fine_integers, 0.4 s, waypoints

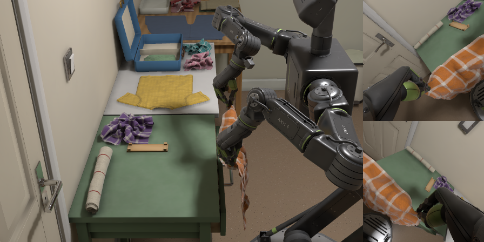R 311 -63 1008, -16 0 -99, 98 9 -16, 0, tips 16 37 124, 24 46 124, 5 41 123, -10 43 56, -22 42 51. L 308 294 1004, -17 0 -99, -98 7 17, 0, tips 17 -50 123, 25 -48 125, 8 -53 127, -10 -43 56, -22 -42 51. Base. Camera 398 1498 1828, 4 -87 -50, -100 -3 -3
31097,-6270,100771,-20382,-22272,1632,0,1573,3721,12350,2387,4632,12442,548,4108,12254,-1038,4258,5599,-2191,4175,5098,30847,29428,100421,20500,-22093,-1758,0,1706,-5000,12319,2511,-4831,12510,806,-5343,12745,-1020,-4345,5586,-2200,-4196,5068,0,0,0

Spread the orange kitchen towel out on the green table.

37171,-6300,95288,-20742,-22677,892,0,2103,7635,10133,1606,2751,11397,332,2862,11341,-1012,4223,5607,-2152,4172,5095,36844,29426,94937,20845,-22535,-983,1,2047,-8343,10305,1762,-3084,11616,360,-3106,11305,-1070,-4315,5542,-2227,-4169,5096,-9,16,-3
